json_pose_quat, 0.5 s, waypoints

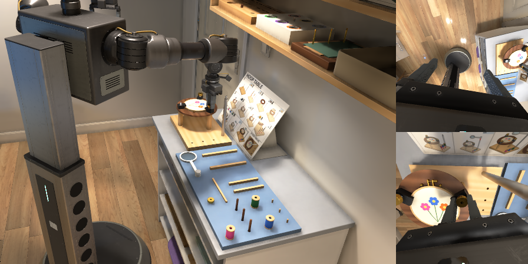R 588 -276 161, 0 0 -100, -41 -91 0, 25. L 420 222 498, 0 0 -100, 42 -91 0, 110. Base. Camera -809 -1058 930, 74 45 -50, 54 -84 5
{"right": {"position": [0.588, -0.276, 0.161], "rotation": [0.000, 0.978, -0.208, 0.002], "gripper": 0.025}, "left": {"position": [0.420, 0.222, 0.498], "rotation": [0.000, 0.976, 0.217, 0.000], "gripper": 0.110}, "base": [0.000, 0.000, 0.000]}

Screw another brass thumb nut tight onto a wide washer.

{"right": {"rotation": [0.000, 0.995, -0.103, 0.001], "gripper": 0.040}, "left": {"position": [0.420, 0.222, 0.499]}}
